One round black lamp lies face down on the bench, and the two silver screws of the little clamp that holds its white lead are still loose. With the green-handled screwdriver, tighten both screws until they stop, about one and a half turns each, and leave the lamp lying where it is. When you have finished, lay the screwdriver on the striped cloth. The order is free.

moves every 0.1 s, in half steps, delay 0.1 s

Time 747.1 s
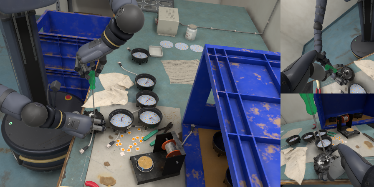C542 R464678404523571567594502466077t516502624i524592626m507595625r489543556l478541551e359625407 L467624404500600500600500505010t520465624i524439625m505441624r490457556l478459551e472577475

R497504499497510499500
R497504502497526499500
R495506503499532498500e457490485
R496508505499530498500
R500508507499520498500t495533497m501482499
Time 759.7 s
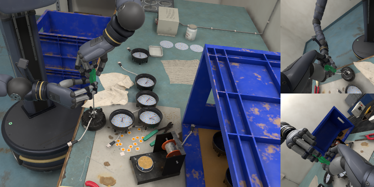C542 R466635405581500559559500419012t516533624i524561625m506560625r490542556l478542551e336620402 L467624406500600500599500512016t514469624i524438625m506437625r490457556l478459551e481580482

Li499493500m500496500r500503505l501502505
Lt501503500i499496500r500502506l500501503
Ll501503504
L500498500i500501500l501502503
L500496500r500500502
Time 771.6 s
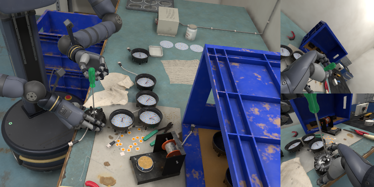C542 R464679409553571547566500425096t515490623i524604625m506606625r490540566l479539560e345625405 L466628408506501400400503494013t516466623i523437625m506438624r490457555l478458551e473641523

Rt500507500i500495500m500495500
Rt500507500i500495500m500495500
Rt500502500i500496500m500495500
Rt500508501
Rt500521500i499491501m500490500r500500498l500500498 Lt501472488i498514495m500514494
Rt501534498i499485501m500484500r500500497l501500497
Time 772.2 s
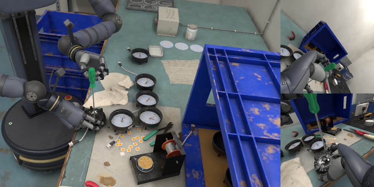C542 R464679409553571547566500425082t516500624i524595625m506599625r490541566l479539560e345625405 L466628408506501400400503494013t516466623i523437625m506438624r490457555l478458551e473641523

Rt501537496i499483501m500482499
Rt500531498i499485501m500485500r500500497l501501497
Rt500532497i499485501m500484500r500500497
Rt500533496m500483499l500500498
Rt501534496i499484501r500500497l500500498
Rt501535496i499483501m500482499l500500498
hold
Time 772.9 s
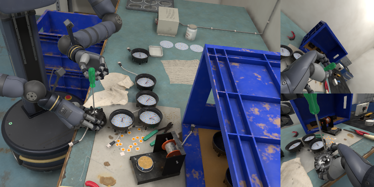C542 R464678409553571547566501425077t516503625i524594626m505598625r490540559l479540554e345625405 L466628408506501400400503494013t516466623i523437625m507438624r490457555l478458551e473641523

Rr500501497l500501498
L500506500
L502508499e492508505
R501504502500494500500r500501499l500501499 L504510499502508499500e495508518
R501506502500480500500 L504510499502520499500e506504532
R501504497500474500500 L506508501500526500500e517500537
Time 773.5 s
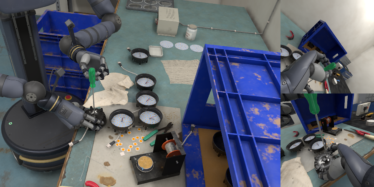C542 R464678410550570551571500430077t517504625i524594626m505598625r490542557l478541552e347620402 L466628407499501400400503501013t516466623i523437625m507438624r490457555l478458551e473642526

R499504491498484501500t500535495m501482499r500501499 L506508501501518502500e512500526
hold
Rt497536495r500501499l500500499 Lt501470486i498512496m499511495
hold
hold
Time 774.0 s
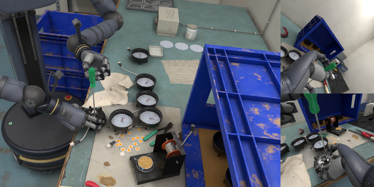C542 R464679409546571553576500434077t519503625i524594626m506597625r490543556l478542551e350613398 L467628408492500400400503508014t516467624i523438624m506439623r490457555l478458551e475642529

L501510502
R502502499500498500500t496535495 L501512502e493508512
R503504505502492499500e521470488 L503512501503510501500e495506518
R504504502500490500500e541440478 L503512498503516501500e505500523
R508506504500490500500e567412478 L506512498501520502500e513496523
